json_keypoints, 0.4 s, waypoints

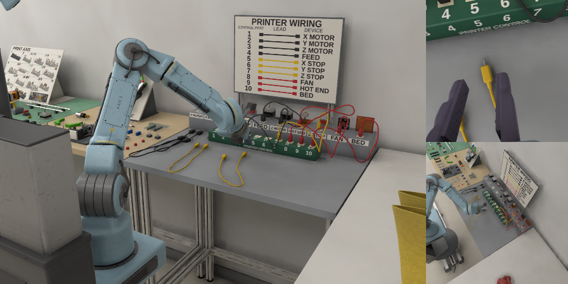R 590 -156 922, 74 0 -68, 4 -100 3, 32. Base. Camera -642 -770 1419, 80 49 -34, 52 -86 -1
{"arm": {"points": [501.9, -156.4, 1003.0, 589.3, -130.0, 921.0, 591.2, -181.6, 922.7]}, "base": [0.0, 0.0, 0.000]}

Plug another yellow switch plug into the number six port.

{"arm": {"points": [501.6, -157.2, 999.7, 589.5, -131.1, 918.2, 590.1, -182.7, 918.6]}, "base": [0.0, -0.1, 0.000]}
